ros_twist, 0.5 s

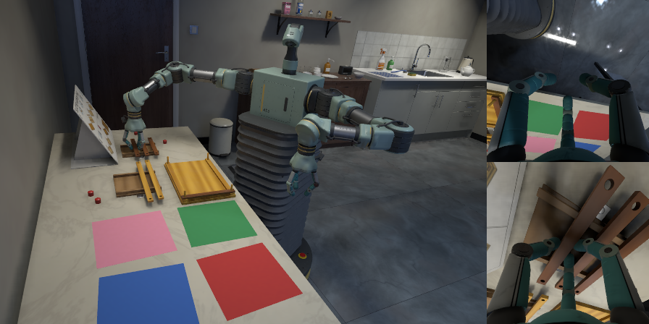R 436 -558 28, 0 0 -100, -87 49 0, 22, tips 0 -22 147, 14 11 145, -14 10 145. L 380 296 118, 0 0 -100, -26 97 0, 42, tips 0 29 147, 25 -15 147, -25 -14 147. Base. Camera 1347 702 693, -75 -51 -43, -59 80 9

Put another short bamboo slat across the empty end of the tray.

right_twist: {linear: {x: -0.004, y: 0.013, z: 0.073}, angular: {x: 0.00, y: 0.00, z: -0.08}}
right_gripper: {position: 0.009}
right_thumb: {thumb_x: 0.000, thumb_y: -0.004, thumb_z: 0.002}
right_index: {index_x: 0.000, index_y: 0.000, index_z: 0.000}
right_middle: {middle_x: -0.001, middle_y: 0.001, middle_z: 0.002}
left_twist: {linear: {x: 0.000, y: 0.000, z: 0.000}, angular: {x: 0.00, y: 0.00, z: 0.00}}
left_gripper: {position: 0.042}
left_thumb: {thumb_x: 0.000, thumb_y: 0.000, thumb_z: 0.000}
left_index: {index_x: 0.000, index_y: 0.000, index_z: 0.000}
left_middle: {middle_x: 0.000, middle_y: 0.000, middle_z: 0.000}
cmd_vel: {linear: {x: 0.000, y: 0.000}, angular: {z: 0.000}}
